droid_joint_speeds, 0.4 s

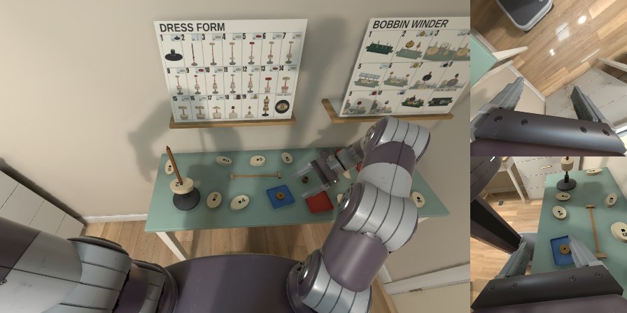R joints 34 42 24 81 -145 -79 -157, 391 -255 147, -17 78 -61, 98 20 -1, 77. L joints 80 -2 17 119 0 44 -38, 110 486 249, 0 3 -100, -66 75 2, 94. Torso joints 714. Base. Camera 16 4 784, 63 -3 -77, -4 -100 0

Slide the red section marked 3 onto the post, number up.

[0.00, -0.01, 0.00, 0.01, 0.00, 0.00, 0.00, 0.19, 0.01, 0.01, 0.00, -0.01, 0.00, 0.00, -0.01, 0.00, 0.000, 0.026, -0.185, -0.003]
